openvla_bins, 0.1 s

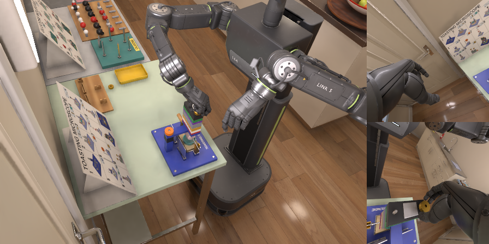R 52 -41 1082, -6 64 76, 95 27 -15, 30, tips 13 18 105, 20 61 106, 5 60 105, -9 34 55, -18 33 50. L 141 6 828, -6 64 76, 84 -38 39, 33, tips 13 -8 105, 12 -70 105, 5 -37 62, -9 -34 56, -18 -32 50. Base. Camera 1046, 6 -64 -76

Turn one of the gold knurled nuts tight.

128 128 128 128 128 128 66 128 130 128 128 126 128 128 126 128 128 128 128 128 128 128 128 128 128 128 128 128 103 128 128 128 128 128 128 128 128 128 128 128 128 128 128 128 128 128 128
